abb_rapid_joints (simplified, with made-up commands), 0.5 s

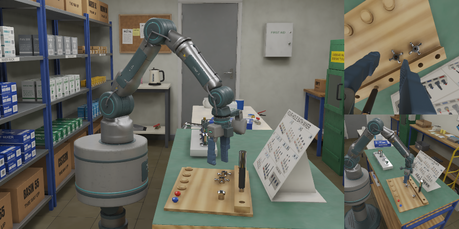R joints 31 32 105 8 41 14, 508 -260 104, 6 6 -100, 77 63 9, 52. Torso joints 174. Base. Camera 395 -1672 528, -6 98 -17, 100 6 0
MoveAbsJ [30.8,32.4,104.9,7.6,41.4,14.2], v10, fine, tool0;
g_MoveTo 52.0;
Set_torso [174.5];
Set_base [0.0,0.0,0.0];

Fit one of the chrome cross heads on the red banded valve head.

MoveAbsJ [31.3,33.8,104.2,6.8,40.3,14.1], v30, fine, tool0;
Set_base [0.1,-0.1,0.0];
